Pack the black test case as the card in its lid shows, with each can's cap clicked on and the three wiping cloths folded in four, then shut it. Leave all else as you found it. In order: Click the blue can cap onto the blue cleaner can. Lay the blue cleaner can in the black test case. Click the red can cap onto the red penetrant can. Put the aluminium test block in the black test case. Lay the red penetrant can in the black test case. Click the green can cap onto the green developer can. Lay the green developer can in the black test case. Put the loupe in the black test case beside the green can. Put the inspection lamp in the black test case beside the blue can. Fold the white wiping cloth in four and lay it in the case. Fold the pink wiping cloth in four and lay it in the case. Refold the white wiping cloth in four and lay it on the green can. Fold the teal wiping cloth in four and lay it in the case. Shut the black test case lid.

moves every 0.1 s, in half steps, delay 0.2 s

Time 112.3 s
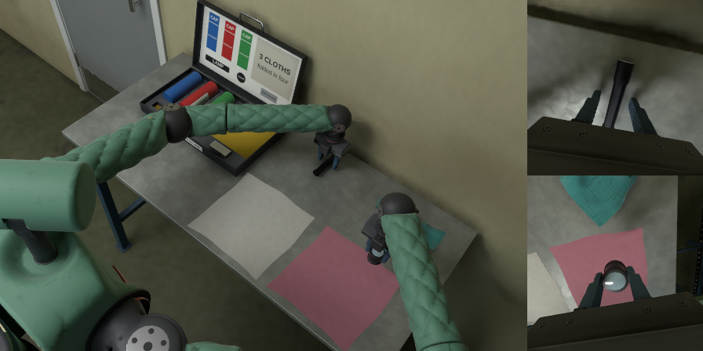C552 R588797413500600500577500436040e587734286 L566827517500600501575501434050e439770504

hold
hold
L497498500499500499494
hold
L496496498500500500494
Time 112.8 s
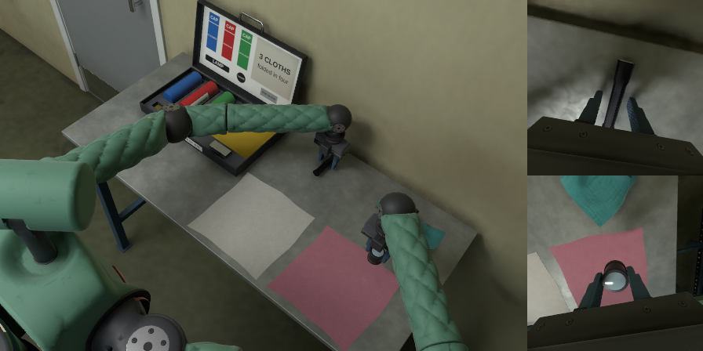C552 R588797413500600500577500436040e587734286 L566827517500600500575501434039e439770504

L497496497
L499496499500500500494
hold
L497496500500500500494
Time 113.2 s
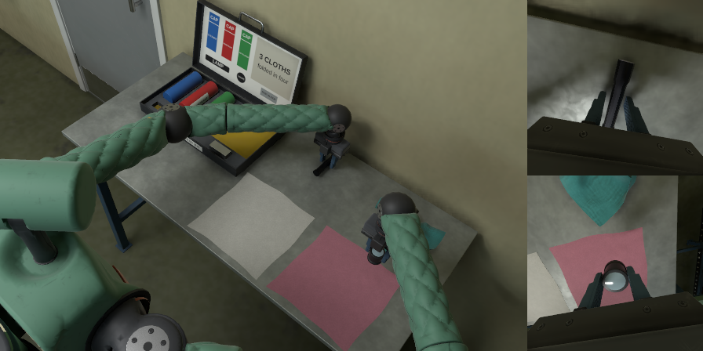C552 R588797413500600500577500436040e587734286 L566827517500600500575500434027e439770504

hold
L496496498500500500494
hold
L497496500500500500494
